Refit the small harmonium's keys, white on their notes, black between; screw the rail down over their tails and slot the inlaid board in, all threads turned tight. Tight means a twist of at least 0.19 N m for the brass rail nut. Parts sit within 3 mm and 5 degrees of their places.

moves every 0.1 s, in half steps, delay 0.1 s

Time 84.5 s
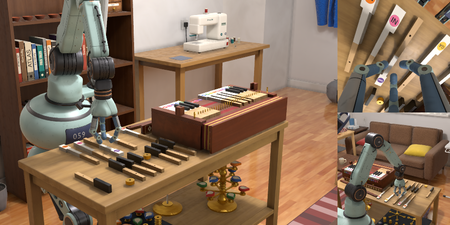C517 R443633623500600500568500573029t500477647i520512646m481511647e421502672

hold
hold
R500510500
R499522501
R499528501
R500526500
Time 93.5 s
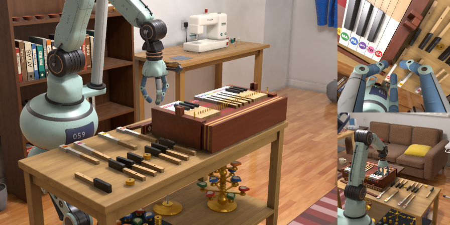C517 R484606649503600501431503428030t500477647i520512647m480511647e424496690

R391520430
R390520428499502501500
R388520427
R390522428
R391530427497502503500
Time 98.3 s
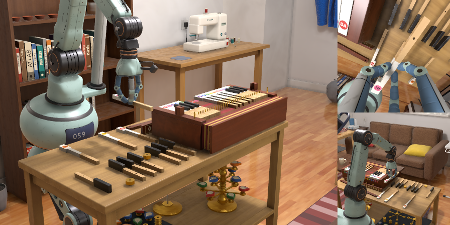C517 R468601637500600499429499429014t500486648i512509647m488509646e416493691

R607498566501498499500
R607498566
R606498565501498499500
R609498565
R607498566
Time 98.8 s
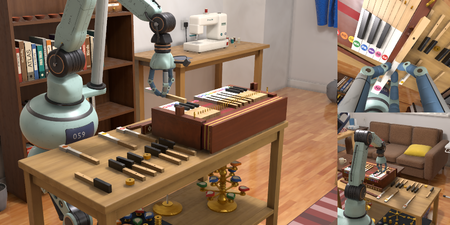C517 R497599655500600500430499428014t500486648i512509647m488509646e427498690

R607498566500498497500
R606496565
R606498565
R598512561501498499500
R587526553
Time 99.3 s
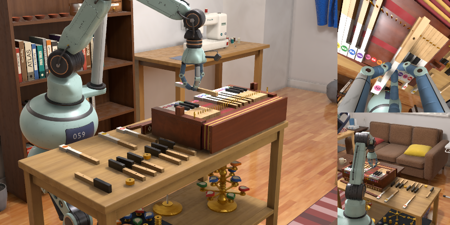C517 R526598673500600499431500428014t500486648i512509647m488509646e446507692

R556536534
R523538513
R506526503
hold
hold
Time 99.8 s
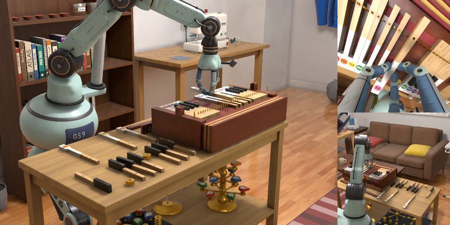C517 R539606680500600500432500427014t500486648i512509647m488509646e457516694

hold
R497504497501496496500
R497510497502492491500
R497512497
R499512499501498499500
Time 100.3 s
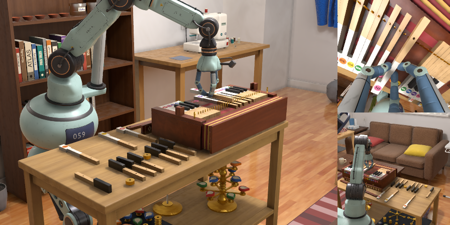C517 R539607680504600501434503425014t500486648i512509647m488509646e456515693

R500514500
R500514500
R500512500
R500510500
R500510500
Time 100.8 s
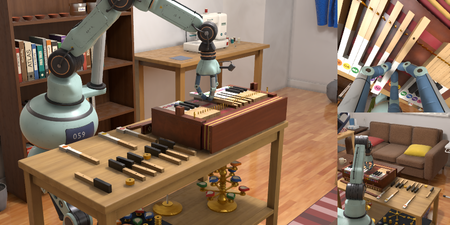C517 R538611680504600501435504424014t500486648i512509647m488509646e456516693

R500510500
R500506500500502500500
R501502501500504500500
R501500501500506500500
R501500501
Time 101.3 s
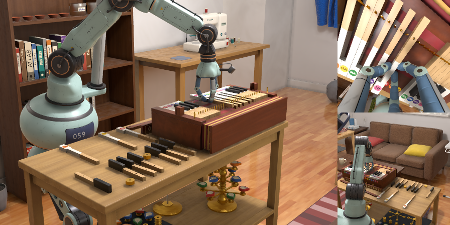C517 R539613680504600501433504425014t500486648i512509647m488509646e457516693

R501500501500502500500
hold
hold
Rt500495500i508504500m491505500
Rt500492500i508505499m492504499
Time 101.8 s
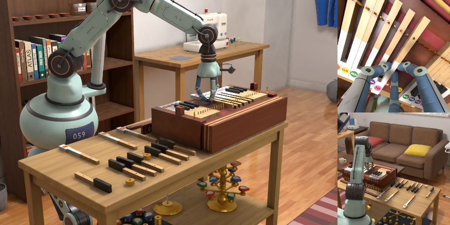C517 R539613680504600501432504427014t500486648i512510647m487509646e457517693

Rt500490499m492504498
Rt500495500i507504500m492504500
Rt500502500i503501501m497501501
Rt500509501i500499501m500500502
Rt500508500m502499501
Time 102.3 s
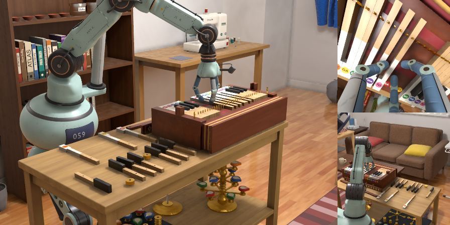C517 R539613680504600501432504427033t500480647i522515647m477514646e457517693

Rt500503500i499498500
Rt500500499m501499500
Rm500499500
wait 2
R499478499500498500500t500492500i499499500m501499500
R493456496500490500500
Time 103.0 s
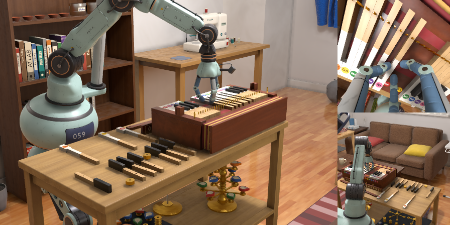C517 R539612680504600501432504427027t500485647i521513647m479513646e457517693

R473452482499456499500m501499500
R453460466500422497500
R438478458500402497500
R434494454498394496500
R435502456497394495500
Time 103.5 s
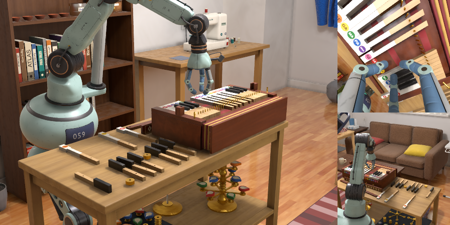C517 R528603673506600503486504401031t500477647i520512647m480512646e447509691

R435506456497392495500
R435506456497392495500
R436506454497394495500
R436506454495392493500
R438506455494394492500
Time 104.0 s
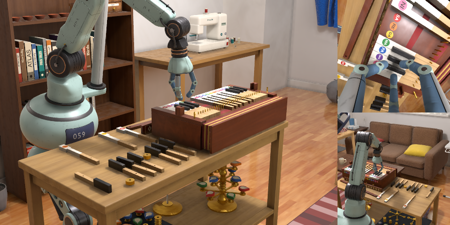C517 R510604661508600506575498434031t500477647i520512647m480512646e436502688

R435506456494392492500
R435506456494392492500
R435506456494394492500
R438510455495394490500
R441532458494398489500
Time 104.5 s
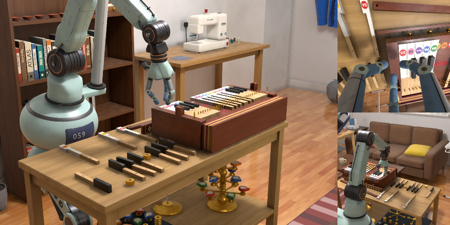C517 R491606648509599509592488537031t500477647i520512647m480512646e426498686

R445558462492410491500
R467588476496446496500
R491606492499480499500
R500592500
R499564501
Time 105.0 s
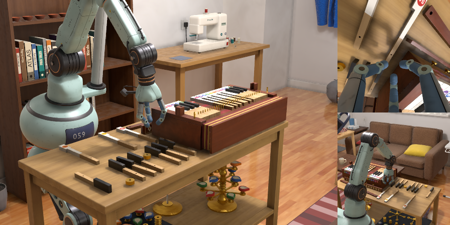C517 R483627642510599511567486573031t500477647i520512647m480512646e430503679

R499530501
R500510500
hold
hold
R499510501
